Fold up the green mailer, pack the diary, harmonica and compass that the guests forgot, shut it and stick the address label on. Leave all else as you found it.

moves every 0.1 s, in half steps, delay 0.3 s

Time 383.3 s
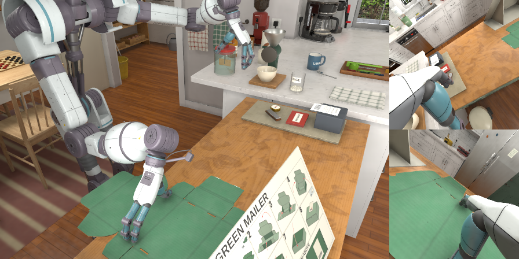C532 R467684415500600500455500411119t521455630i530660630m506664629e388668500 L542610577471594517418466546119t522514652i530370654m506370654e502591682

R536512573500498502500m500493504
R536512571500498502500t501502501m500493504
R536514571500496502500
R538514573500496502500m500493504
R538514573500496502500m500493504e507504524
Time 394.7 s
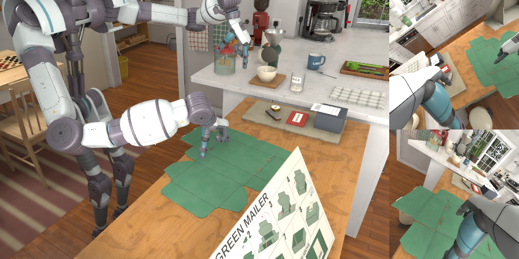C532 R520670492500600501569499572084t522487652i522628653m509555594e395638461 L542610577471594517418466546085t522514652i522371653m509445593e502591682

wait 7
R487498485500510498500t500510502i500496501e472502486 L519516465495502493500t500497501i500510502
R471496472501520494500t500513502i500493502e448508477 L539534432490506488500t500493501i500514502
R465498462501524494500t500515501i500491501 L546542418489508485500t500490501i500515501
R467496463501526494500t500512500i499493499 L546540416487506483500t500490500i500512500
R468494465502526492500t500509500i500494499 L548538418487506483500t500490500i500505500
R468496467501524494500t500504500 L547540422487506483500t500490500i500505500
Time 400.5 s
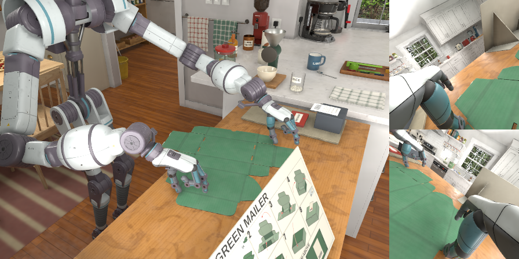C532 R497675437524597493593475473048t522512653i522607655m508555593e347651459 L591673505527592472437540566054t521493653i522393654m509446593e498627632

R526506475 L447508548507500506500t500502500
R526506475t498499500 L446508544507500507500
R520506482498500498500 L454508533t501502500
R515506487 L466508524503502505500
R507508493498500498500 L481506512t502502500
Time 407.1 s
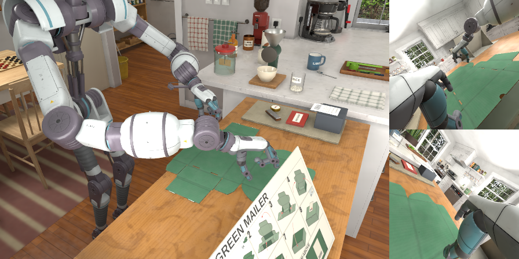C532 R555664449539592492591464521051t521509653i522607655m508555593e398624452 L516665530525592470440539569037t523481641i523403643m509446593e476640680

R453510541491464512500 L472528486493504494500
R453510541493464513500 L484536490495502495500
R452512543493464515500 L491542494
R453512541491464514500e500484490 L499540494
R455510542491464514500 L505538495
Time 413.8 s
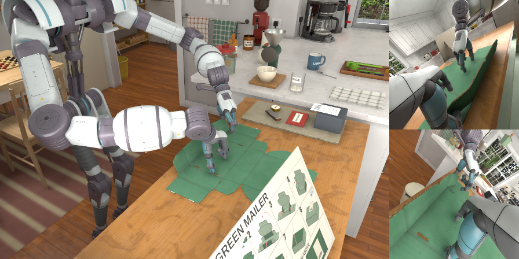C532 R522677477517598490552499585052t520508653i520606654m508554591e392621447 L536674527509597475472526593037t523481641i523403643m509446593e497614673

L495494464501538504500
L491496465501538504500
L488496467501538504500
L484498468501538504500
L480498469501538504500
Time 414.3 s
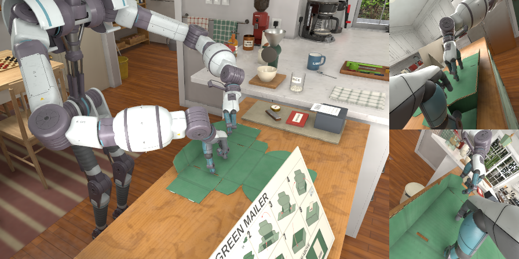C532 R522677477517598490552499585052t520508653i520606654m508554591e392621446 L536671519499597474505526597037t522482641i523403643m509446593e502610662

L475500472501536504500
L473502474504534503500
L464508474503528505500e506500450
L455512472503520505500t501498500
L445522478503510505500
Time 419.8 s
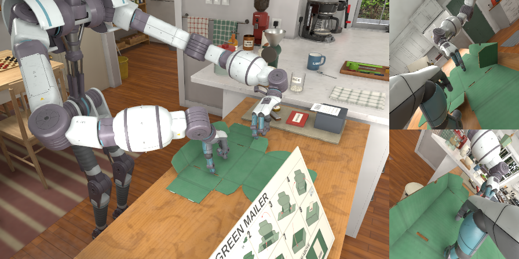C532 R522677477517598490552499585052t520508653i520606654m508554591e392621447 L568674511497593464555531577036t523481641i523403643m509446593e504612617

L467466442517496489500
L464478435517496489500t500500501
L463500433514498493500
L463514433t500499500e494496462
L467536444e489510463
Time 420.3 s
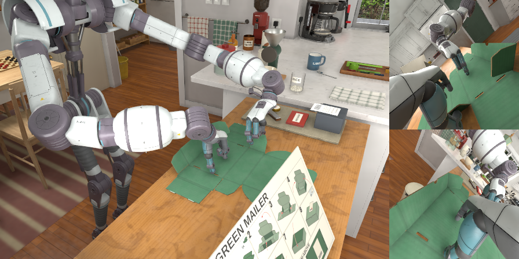C532 R522677477517598491552499585052t520508653i520606654m508554591e392621446 L560670498502595470556524580037t523482641i523403643m509446593e505610615

L475552454t500498499e483520462
L490534478502498500500e490510481
L511478506505498497500
L528434532506498493500
L532432552507498495500
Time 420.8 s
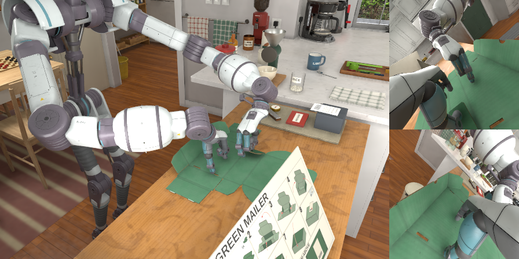C532 R522677477517598490552499585052t520508653i520606654m508554591e392621446 L550675483505597476556517581037t523481641i523403643m509446593e503610605

L533446568506500499500
L534458581t500501500e521476576
L528482592e515488587
L520508600e505504593
L511528602e497514593
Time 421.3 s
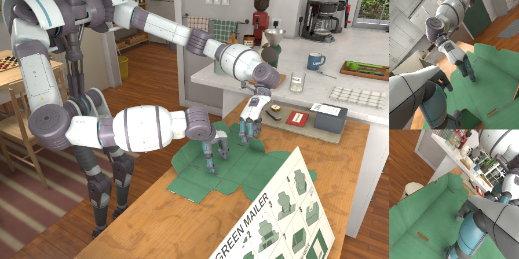C532 R522677477517598490552499585052t520508653i520606654m508554591e392621446 L555661493510598482555510583036t523480641i523403643m509446593e508603615

L508540602e491518592
L506542599e486516587
L506542599e485514583
L505546583e484514566
L504558558e486520540
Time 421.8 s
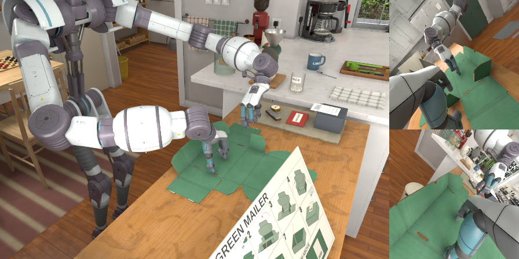C532 R522677477517598490552499585052t520508653i520606654m508554591e392621446 L559663521510598482555510583037t523481641i523403643m509446593e509604641

L505560527e489522514
L505562507e491522496
L499550494
L497524487
L491514482t500500501
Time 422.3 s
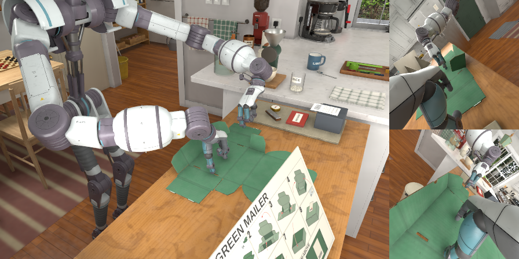C532 R522677477517598490552499585052t520508653i520606654m508554591e392621446 L560674540509598481555510583037t523481641i523403643m509446593e505608655

L490514478
L492514480
Lt500500501
hold
Lt501498501
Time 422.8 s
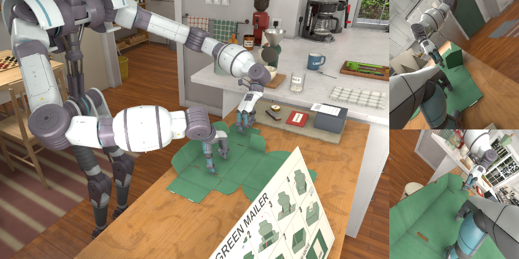C532 R522677477517598490552499585052t520508653i520606654m508554591e392621446 L558680538510598482555509583037t523481641i523403643m509446593e504610653

hold
L498504489t501497500
L500486488
L499468484t501496499
L494454478t500494499
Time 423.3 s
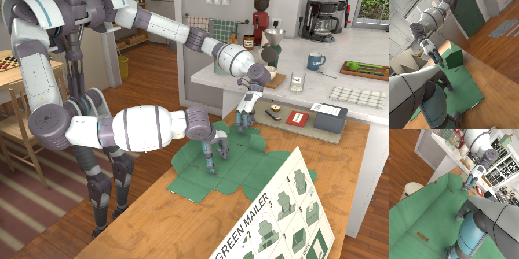C532 R522677477517598490553499585052t520507653i520606654m508554591e392621446 L558680538510598483555508583039t522483642i523403643m509446593e505610653

L487454473t499493498e506480499
L483462466e507480493
L480470459t499492497
L475478454t498492496
L483486466t498492496
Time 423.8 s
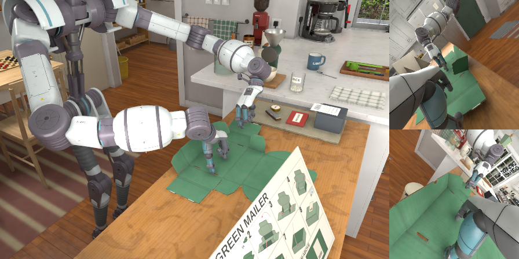C532 R522677477517598490552499585052t520507653i520606654m508554591e392621446 L557671536510598482555509583040t524485643i523403643m509446593e506607654

L498490489
L520494521
L537500547t500502501
L539526557495500503500t501504502e492506527
L533558548490502508500t501504502e487526516
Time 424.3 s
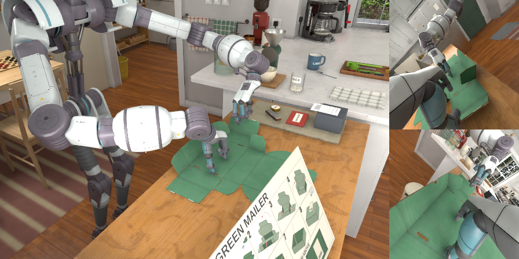C532 R522677477517598490553499585052t520508653i520607654m508554591e392621446 L552663529510598483555509583032t522477639i523403643m509446593e507604652

L523562529490502508500e487534503
L512538511e492520500
Lt500501500e498502500
L503502495500500500500
L501508496
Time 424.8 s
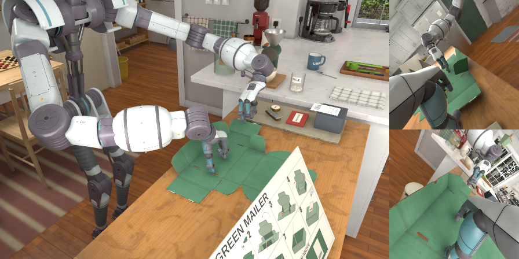C532 R522677477517598490552499585052t520508653i520606654m508554591e391621446 L560671542505597477556517581036t523480641i523403643m509446593e505608657

hold
hold
L498532491495502505500
L491554482488502508500
L482542468491502506500
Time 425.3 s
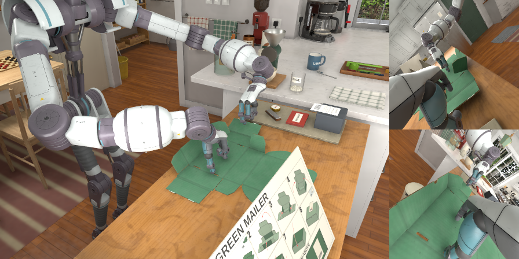C532 R522677477517598491552499585052t520508653i520606654m508554591e392621446 L560671542505597476555517581037t523481641i523403643m509446593e504609657

L478500457
L478464457498500502500e507486493
L481444465497500504500e510478502
L482432468495502505500e510480502
L481434465493502507500e507488497
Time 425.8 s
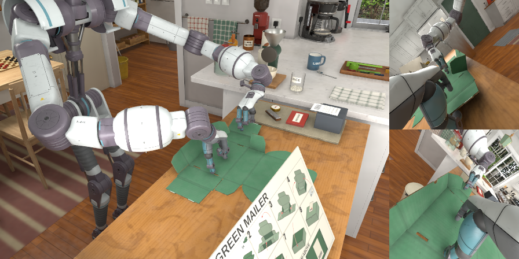C532 R522677477517598491552499585052t520507653i520606654m508554591e391621446 L556676535501595470556525579037t523481641i523403643m509446593e503614653

L478440459488502510500e504494493
L475444454486504509500
L470454447486504509500
L467462442485504511500t500499500
L464474437483504513500t499499500
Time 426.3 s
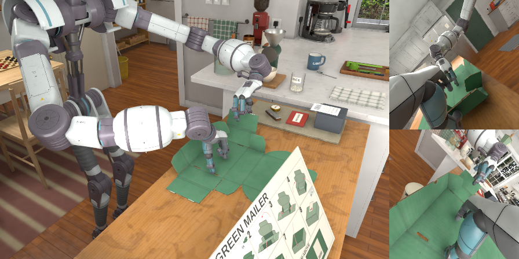C532 R522677477517598491552499585052t520508653i520606654m508554591e392621446 L550658526497593463555532577037t523482641i523403643m509446593e505610653

L463486433483502511500e495524466
L461502431488502508500t499499500e495522464
L464508435493502505500e496518462
L481494463500500502500t500499500
R501528496 L506470499507498497500
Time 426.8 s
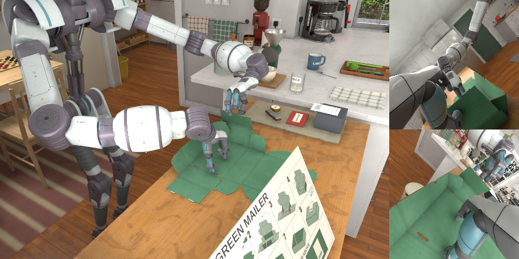C532 R522677477517598491552499585052t520508653i520606654m508554591e392621446 L539648510487586451554548569037t523481641i523403643m509446593e504614645

R500508498 L526450530512498492500
R502486498502500502500 L534446544512498490500
R504462499502502500500 L524460532507498495500
R504448501t501500500m500500501e500474488
R498472502502502500500t500499500 L496506501502500500500t501500500
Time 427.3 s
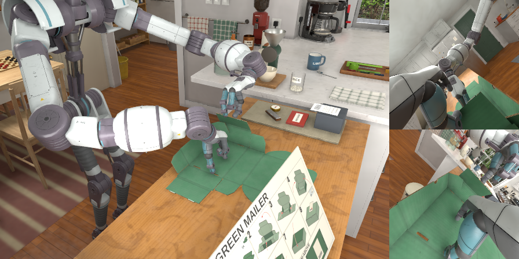C532 R522677477516598491552499585052t520508653i520607654m508554591e392621446 L536642505488587453555546570036t522481641i523403643m509446593e506611643

R498494500m500500501
Lt500501500
L502508500
Ri500501500
hold
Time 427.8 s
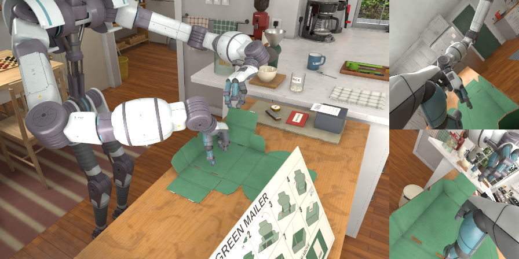C532 R522668477516598491554499584051t522509653i521606654m508554592e392617444 L539636509491589456555542572036t523481641i523403643m509446593e507607646

R500506500 L498506502
R500508500 L495506503
hold
hold
hold
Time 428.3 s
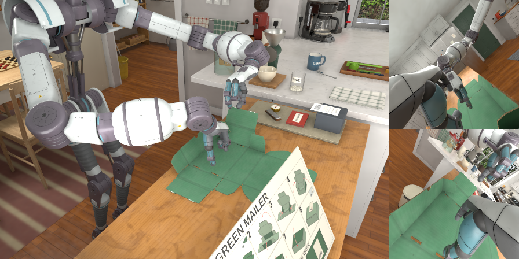C532 R523668477516598491554499584051t521509653i521607654m508554593e392617444 L539636509491589456555542572037t523481642i523403643m509446593e507607646

R478486497506514499500t500503500i500496499 L503514495514498493500t499503504i499498504e509476494
R458468497512526500500t500506496i500494496 L506522491526496485500t499505509i499494510e518456483
R446458493515530499500t500506495i501494493 L503520486531494480500t499507510i499495510
R446460493516532499500t500505493i501495492 L501528486531492480500t499504507
R448464493516532499500i501497493 L501540486531492480500t501502503i500497502
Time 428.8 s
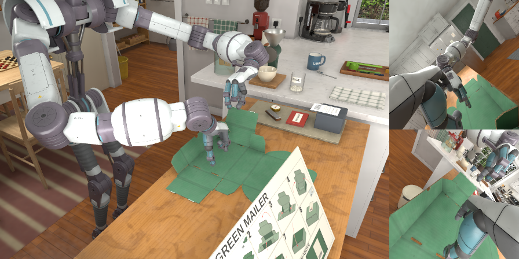C532 R522669477516598492555498584051t521509653i521607654m508554593e389618443 L539637509491590457555540573037t523481642i523402643m509446593e508605646

R452462496516530499500t501502495 L501552484528494481500t502502501
R452466496515530499500t500502498i500499500 L496572479519496488500t503503500e502498460
R452476494515532499500t500506497i500496500m500500498 L487592473509498494500t499502500e493524464
R454492495511534496500t500501497i500500499m500500501 L483600474e488540467
R456508497507534495500t501499498m500500501 L483594474e485544472
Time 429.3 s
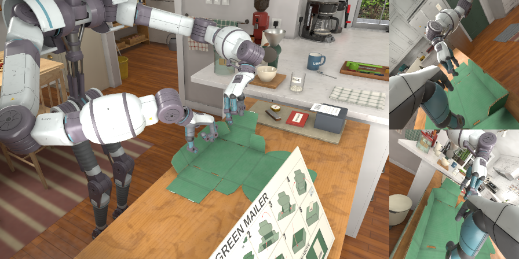C532 R508657476515599501576488563038t522517646i523597644m508554593e370616435 L541646506510598484555508583048t522489653i522395654m509446593e512595637

R457524499505534495500 L489578485e488536481
R457536499503534495500 L493562493
R459542500501532496500 L498552498
R459544500501532496500 L498546500
R460544498501534494500 L500528502
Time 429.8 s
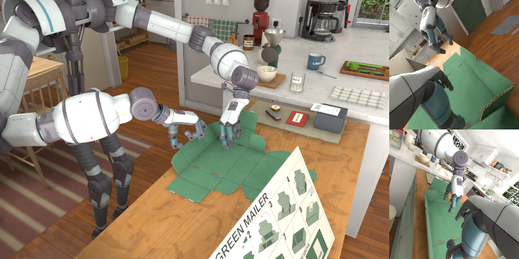C532 R495655475520598505593479532036t523519641i523597643m508554593e350615433 L537671500514599491554500584051t522491653i522394654m509446593e509604629

R464548497499534494500
R479556494499532496500 L502526502
R499560487500528498500 Li501499501
R529558479500518498500 Lt502498500
R550552476498506500500e537532518
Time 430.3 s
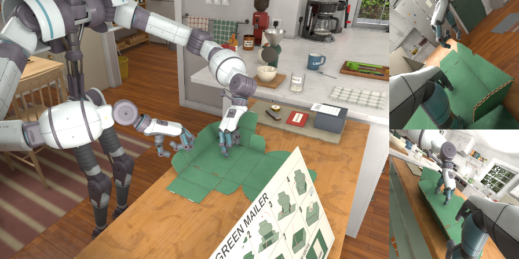C532 R483666474526597499597474501036t523519641i523597643m508554593e335624438 L537677499515598490553500585052t520492653i520394654m509446593e507607628

R538530483 Li502498501
R518510491 Lt503498501
R505506497
Li502498500
hold
